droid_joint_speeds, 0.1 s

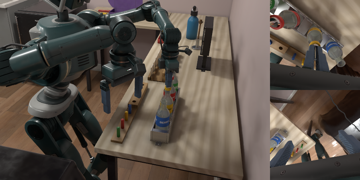R joints 148 65 -126 96 -66 105 -123, 400 -388 344, 0 0 -100, -50 -86 0, 110. L joints 108 14 -103 84 -72 84 -89, 476 16 204, 2 0 -100, 41 -91 1, 6. Torso joints 388. Base. Camera 604 -1051 773, -22 84 -49, 97 26 2

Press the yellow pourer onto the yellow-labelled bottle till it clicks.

[0.03, 0.03, 0.01, 0.04, 0.00, 0.02, 0.02, 0.00, 0.13, 0.02, 0.10, 0.00, 0.09, 0.14, 0.00, 1.00, 0.001, 0.000, 0.000, 0.00]
